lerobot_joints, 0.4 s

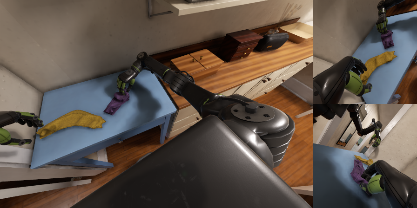R joints 57 19 -41 44 111 -95 -93, 521 -91 152, -16 48 -86, -26 82 51, 10, tips 15 35 125, 21 62 125, 4 59 126, -13 52 122, -28 57 109. L joints 33 65 -13 128 77 -84 12, 403 267 285, 0 1 -100, -84 54 0, 41, tips 15 -19 124, 21 -75 125, 4 -74 125, -13 -75 122, -28 -77 109. Torso joints 411. Base. Camera 81 -36 640, 46 -29 -84, -53 -85 0
{"right_j1.pos": 56.7, "right_j2.pos": 19.3, "right_j3.pos": -41.3, "right_j4.pos": 44.3, "right_j5.pos": 110.6, "right_j6.pos": -95.3, "right_j7.pos": -92.9, "right_grip.pos": 11, "right_thumb_x.pos": 15.0, "right_thumb_y.pos": 34.8, "right_thumb_z.pos": 125.0, "right_index_x.pos": 21.1, "right_index_y.pos": 61.8, "right_index_z.pos": 125.5, "right_middle_x.pos": 3.6, "right_middle_y.pos": 58.6, "right_middle_z.pos": 126.1, "right_ring_x.pos": -12.5, "right_ring_y.pos": 52.0, "right_ring_z.pos": 121.8, "right_little_x.pos": -27.7, "right_little_y.pos": 56.9, "right_little_z.pos": 109.1, "left_j1.pos": 32.8, "left_j2.pos": 64.7, "left_j3.pos": -13.0, "left_j4.pos": 127.6, "left_j5.pos": 76.9, "left_j6.pos": -84.2, "left_j7.pos": 11.9, "left_grip.pos": 42, "left_thumb_x.pos": 15.1, "left_thumb_y.pos": -18.8, "left_thumb_z.pos": 124.3, "left_index_x.pos": 21.2, "left_index_y.pos": -74.8, "left_index_z.pos": 124.9, "left_middle_x.pos": 4.4, "left_middle_y.pos": -74.2, "left_middle_z.pos": 125.5, "left_ring_x.pos": -12.8, "left_ring_y.pos": -75.0, "left_ring_z.pos": 122.0, "left_little_x.pos": -28.0, "left_little_y.pos": -76.7, "left_little_z.pos": 109.4, "t1.pos": 411.4, "forward.pos": 0.0, "left.pos": 0.0, "turn_left.pos": 0.0}

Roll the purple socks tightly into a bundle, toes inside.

{"right_j1.pos": 56.4, "right_j2.pos": 19.1, "right_j3.pos": -41.4, "right_j4.pos": 44.5, "right_j5.pos": 110.4, "right_j6.pos": -95.0, "right_j7.pos": -92.8, "right_grip.pos": 0, "right_thumb_x.pos": 14.7, "right_thumb_y.pos": 38.8, "right_thumb_z.pos": 124.4, "right_index_x.pos": 21.2, "right_index_y.pos": 52.9, "right_index_z.pos": 125.6, "right_middle_x.pos": 4.4, "right_middle_y.pos": 51.7, "right_middle_z.pos": 125.7, "right_ring_x.pos": -12.5, "right_ring_y.pos": 47.1, "right_ring_z.pos": 121.7, "right_little_x.pos": -27.8, "right_little_y.pos": 49.4, "right_little_z.pos": 109.1, "left_j1.pos": 32.8, "left_j2.pos": 64.7, "left_j3.pos": -13.0, "left_j4.pos": 127.5, "left_j5.pos": 76.9, "left_j6.pos": -84.2, "left_j7.pos": 11.9, "left_grip.pos": 42, "left_thumb_x.pos": 14.9, "left_thumb_y.pos": -18.1, "left_thumb_z.pos": 124.1, "left_index_x.pos": 20.8, "left_index_y.pos": -74.7, "left_index_z.pos": 124.8, "left_middle_x.pos": 4.6, "left_middle_y.pos": -74.4, "left_middle_z.pos": 125.4, "left_ring_x.pos": -12.7, "left_ring_y.pos": -75.1, "left_ring_z.pos": 121.9, "left_little_x.pos": -27.9, "left_little_y.pos": -76.8, "left_little_z.pos": 109.4, "t1.pos": 411.3, "forward.pos": 0.0, "left.pos": 0.0, "turn_left.pos": 0.0}
